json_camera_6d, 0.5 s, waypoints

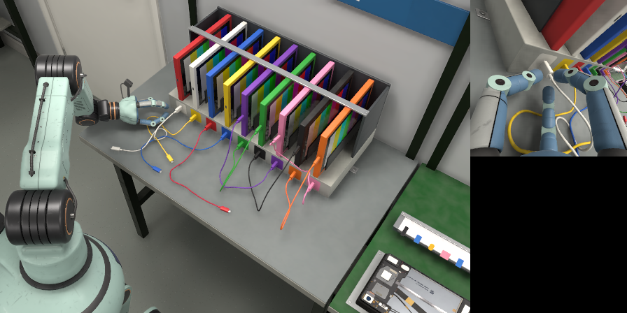R -239 -161 1597, 96 -7 27, 25 66 -71, 19, tips 0 -18 146, 15 8 146, -15 9 146. Base. Camera 1205, -1 -62 -79
{"arm": {"position": [-0.239, -0.161, 1.597], "rotation": [0.132, -0.745, -0.654, 0.246, 0.663, -0.707], "gripper": 0.019, "thumb": [0.000, -0.018, 0.146], "index": [0.015, 0.008, 0.146], "middle": [-0.015, 0.009, 0.146]}, "base": [0.000, 0.000, 0.000]}

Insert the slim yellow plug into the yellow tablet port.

{"arm": {"position": [-0.262, -0.174, 1.582], "rotation": [0.131, -0.745, -0.654, 0.244, 0.663, -0.707], "gripper": 0.021, "thumb": [0.000, -0.019, 0.146], "index": [0.016, 0.009, 0.147], "middle": [-0.016, 0.009, 0.146]}, "base": [0.000, 0.000, 0.000]}
